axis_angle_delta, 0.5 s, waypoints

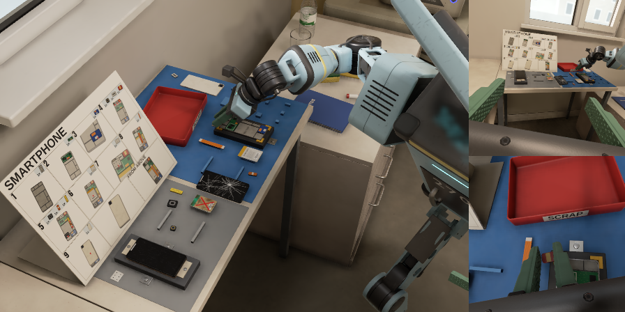R 273 -661 62, 43 -50 -75, -77 -64 -1, 18. L 411 107 252, 17 -98 -7, -98 -16 -9, 110. Base. Camera 986 257 1081, -45 -54 -71, -76 65 -1

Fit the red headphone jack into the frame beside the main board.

right position: -5.3 -1.9 -1.1; rotation: -0.01 0.02 -1.00 14.6; gripper: 1.6
left position: 0.0 0.0 0.0
base: 0.0 0.0 0.0
